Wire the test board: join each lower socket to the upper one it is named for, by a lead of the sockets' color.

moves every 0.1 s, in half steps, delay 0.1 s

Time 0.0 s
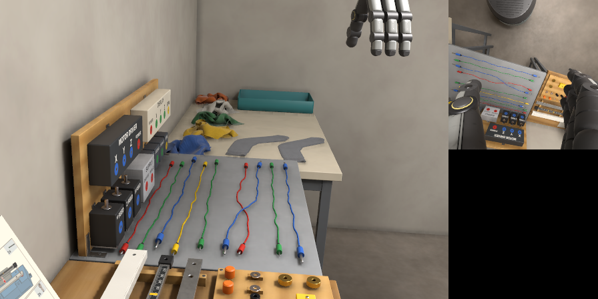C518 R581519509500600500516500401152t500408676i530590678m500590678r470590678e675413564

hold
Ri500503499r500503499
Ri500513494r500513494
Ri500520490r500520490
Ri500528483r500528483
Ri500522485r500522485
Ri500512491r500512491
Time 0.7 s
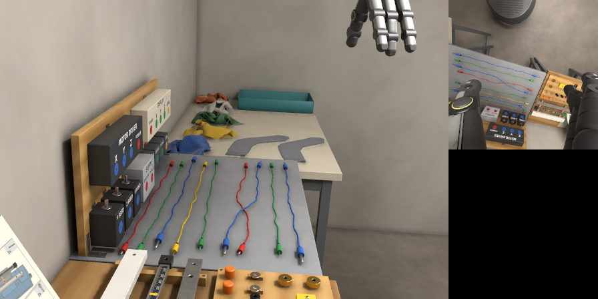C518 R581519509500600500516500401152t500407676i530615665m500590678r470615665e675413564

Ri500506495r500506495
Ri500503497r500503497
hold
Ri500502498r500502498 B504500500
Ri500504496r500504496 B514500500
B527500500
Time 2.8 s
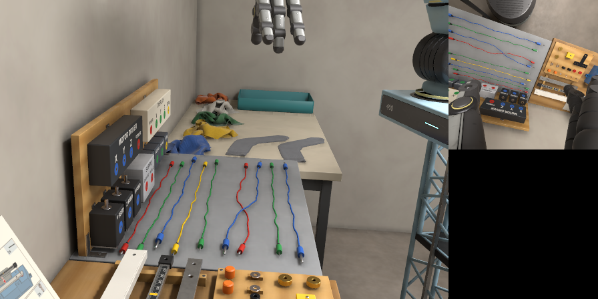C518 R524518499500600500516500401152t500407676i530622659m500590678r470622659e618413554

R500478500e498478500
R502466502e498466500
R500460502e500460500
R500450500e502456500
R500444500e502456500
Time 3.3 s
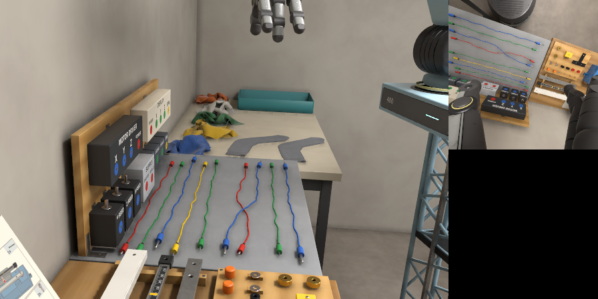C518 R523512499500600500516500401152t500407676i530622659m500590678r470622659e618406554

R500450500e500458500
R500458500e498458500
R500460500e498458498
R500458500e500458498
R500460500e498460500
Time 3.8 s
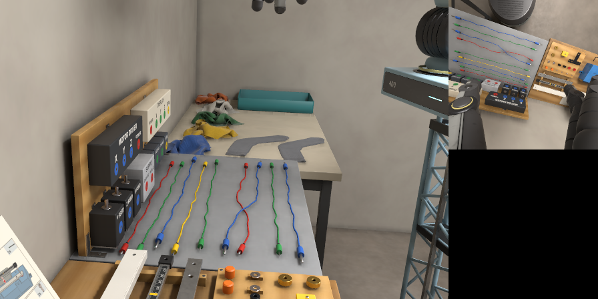C518 R523499499500600501516500401152t500407676i530622659m500590678r470622659e618395554

R500462500e498460500
R500460502e498458500
R500456502e500456500
R500454500e500456500
R500456500e500458500
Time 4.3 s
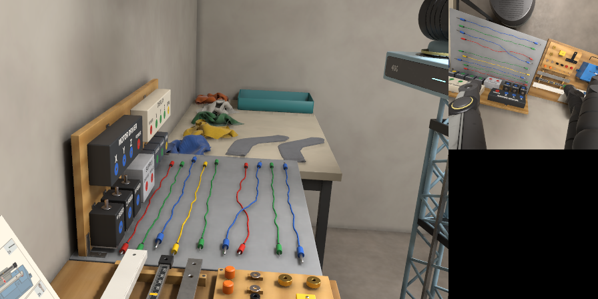C518 R523488499500600500516500401152t500407676i530622659m500590678r470622659e618384554

R500458500e500458500
R500460500e498458498
R500458500e498458498
R500460500e498458500
R500456500e500458500
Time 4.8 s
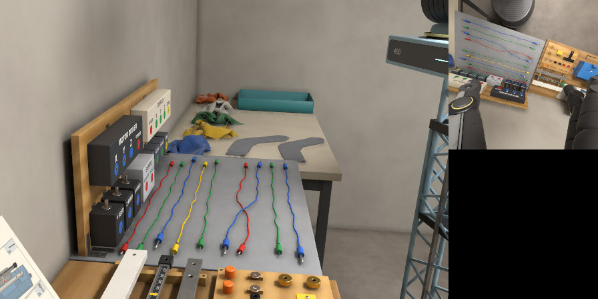C518 R523477499500600500516500401152t500407676i530622659m500590678r470622659e618372554

R500458500e500458500
R500462500e498458500
R500470500e496458498
R500480502e496470498
hold
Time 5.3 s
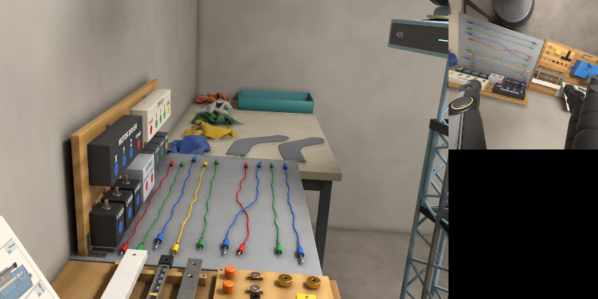C518 R523467499500600500516500401152t500407676i530622659m500590678r470622659e617361554

R502498500
hold
hold
hold
E499501
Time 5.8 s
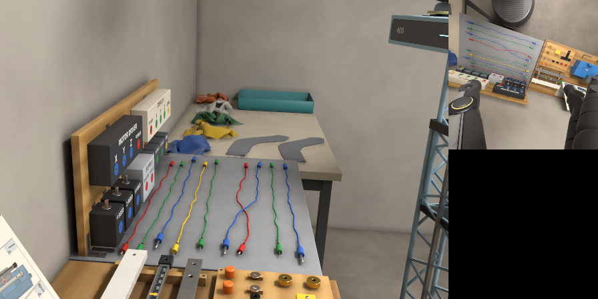C518 R523466499500600500516500401152t500407676i530622659m500590678r470622659e617359554

E485515
E463539
E443559
E441561
E458543
hold
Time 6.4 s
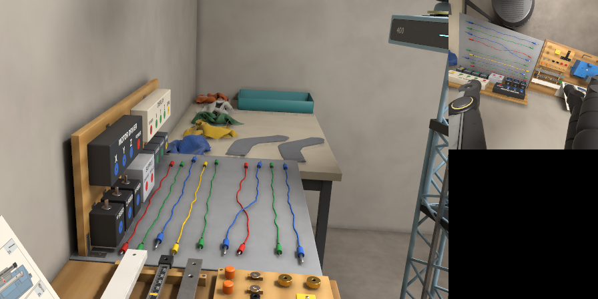C518 R523466499500600500516500401152t500407676i530622659m500590678r470622659e618359554

hold
hold
hold
hold
hold
R490528521499502506500t500502500i500503497m500498500r500503497
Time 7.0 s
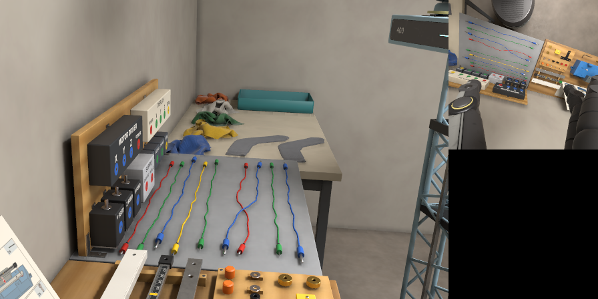C518 R523466499500600500516500401152t500407676i530622659m500590678r470622659e618359554

R481558539498504511500t500505500m500495500
R474576553497504515500t500508500m500492500
R471582560496504519500t500510500m500490500
R471586560496504519500t500510500m500490500
R473586560496506519500t500509499m500490499
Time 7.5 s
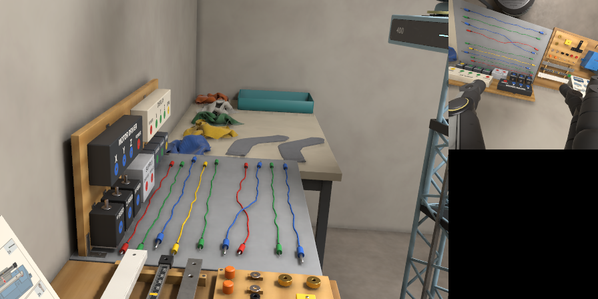C518 R517483510488599499513500401139t500417676i530621660m500579679r470621660e617359555

R471586560499506521500t500507499m500490499
R471586560499504521500t500506500m500489500
R473586560499504521500t500506500m500489500
R471588562499506521500t500507500m500489500
R471588560499506521500t500508500m500489500
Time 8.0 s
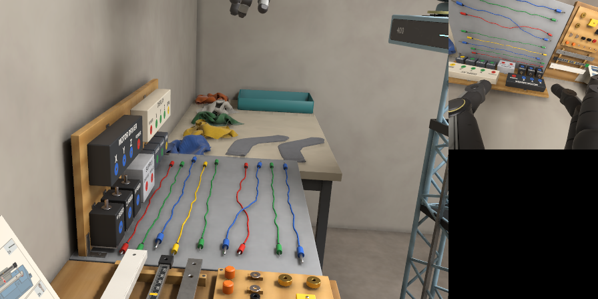C518 R509506526472596498508500400112t500428676i530621660m500563678r470621660e610362557

R471588560499504521500t500508500m500489500
R473588560499504521500t500509500m500489500
R473586560499506521500t500509500m500488495
R471586558501506520500t500509500m500488490
R471588560501506520500t500509499m500489485
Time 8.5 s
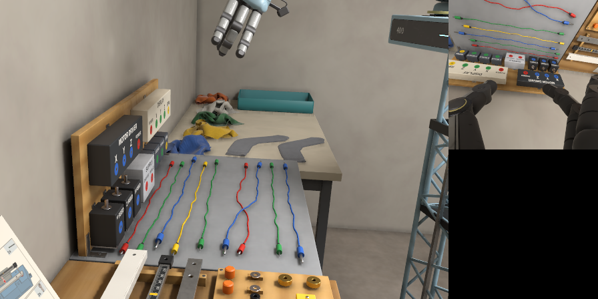C518 R501529542455589498503499400083t500439676i530621660m500545675r470621660e595369550

R469588561501504520500t500509500m500490487e418568429
R471586562501504520500t500509499m500490492e412576441
R472580558501506520500t500510494m500490497e416580450
R476568549502506516500t500511489m500494499
R486540528502502510500t500511485m500494500
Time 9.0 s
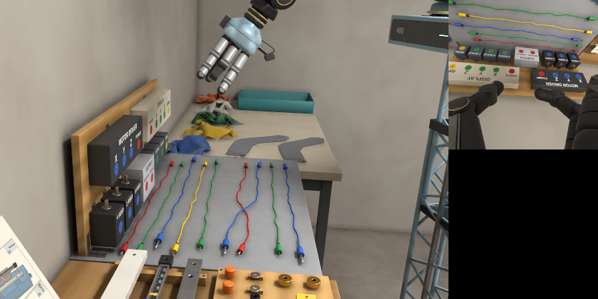C518 R493551556441581500499499400052t500453673i530621660m500528661r470621660e574386535

R496514511501500506500t500510487m500495500
Rt500510492
Rt500508497
Rt500507500
Rt500505501
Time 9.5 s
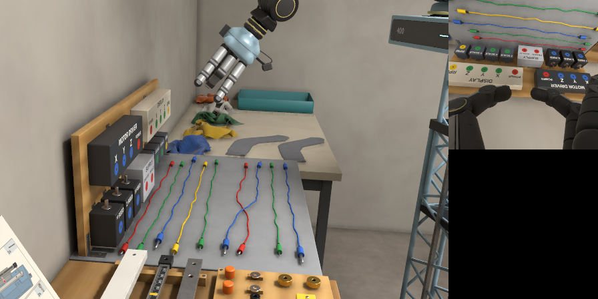C518 R492554559439579501499500400031t500469658i530621660m500523660r470621660e568392532

R501502506t500506500
R503518522496498499500t500503499i500503497m500495498r500503497
R506538544491498496500t500501500i500504497m500499500r500504497
R509556566487496497500e440542559
R513562575486494495500t500502500m500502501r500504496e435556554
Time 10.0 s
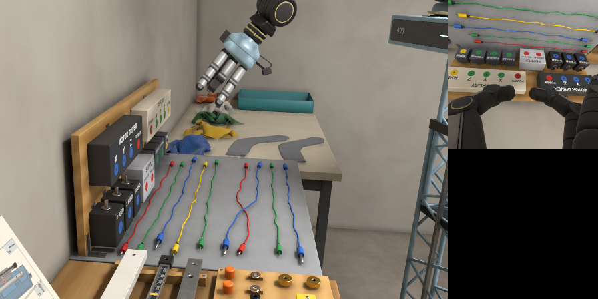C518 R492560565440580497499496400023t500474658i530622659m500520660r470622659e564395538

R517566572485492495500r500502498e435560575
R517568574485494495500m500501500
R516570576485494495500
R513570573485494495500
R513574563484494493500
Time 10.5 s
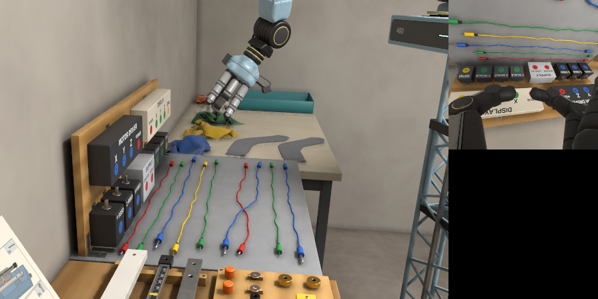C518 R496578585444581483505483402023t500476658i530625657m500522660r470625656e548411558

R513576555486494493500
R510576551486496495500
R508578543487496497500
R508578535486496495500
R508578533488496494500
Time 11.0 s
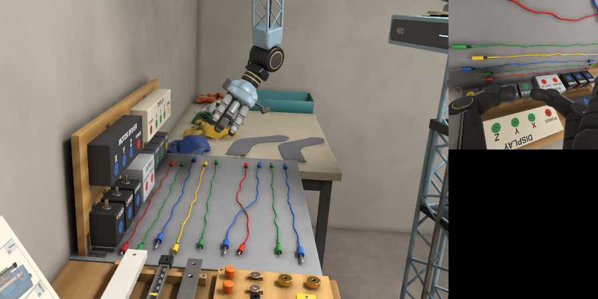C518 R499599598449581471508470405023t500476658i530625657m500522660r470625656e538431582

R507574529489498496500
R506566525491498496500
R504540516
R501514506498500500500
hold
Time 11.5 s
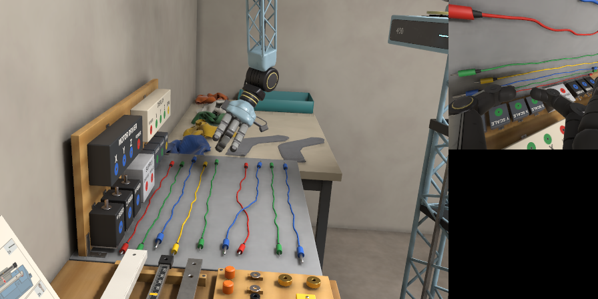C518 R500614604452580463509463408023t500476658i530625657m500522660r470625656e534449595

hold
R485520497
R470542497
R468550495
R477546497
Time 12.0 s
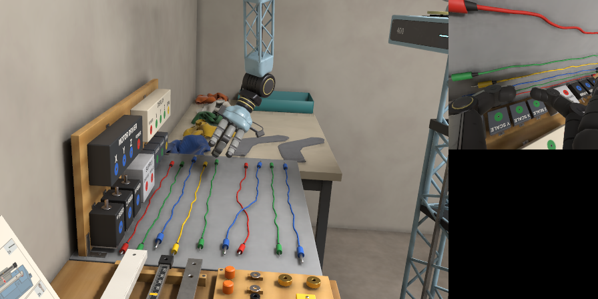C518 R497620603452579463509462408023t500476658i530625657m500522660r470625656e533453595

R490538500
R500532500
R514522499
R530514497
R540504497
